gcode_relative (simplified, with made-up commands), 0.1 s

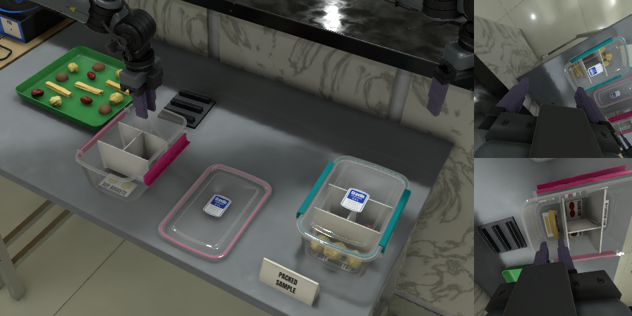R 49 -63 921, 0 1 -100, 66 -76 0, 21. L 446 457 1100, 0 0 -100, 0 -100 0, 94. Base. Camera 1132 -232 1778, -68 25 -69, 34 94 1

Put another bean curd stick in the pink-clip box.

T1 G91 G1 X-22.6 Y-2.1 Z1.3 A0.0 B0.0 C-0.3 S28.3
